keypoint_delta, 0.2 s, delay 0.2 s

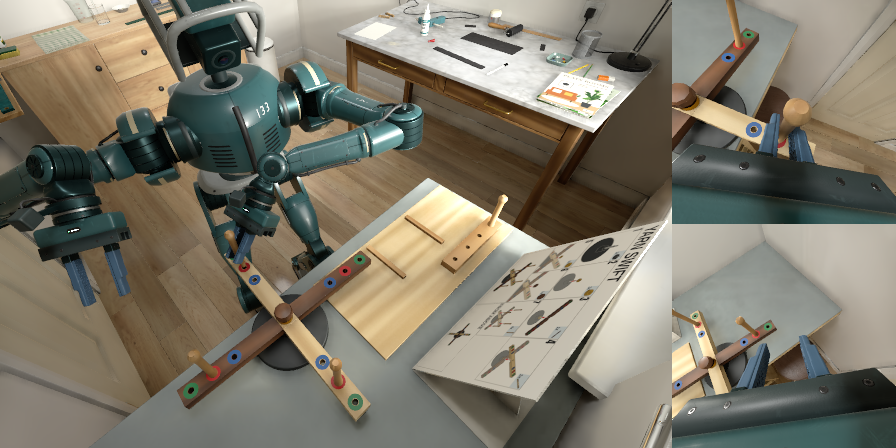R -393 462 258, 22 72 -66, -95 1 -31, 43. L -246 584 410, -45 67 -59, -80 0 60, 14. Base. Camera 716, -4 77 64, 100 5 0

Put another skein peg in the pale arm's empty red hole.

R500500500 L500505501504500497497500502
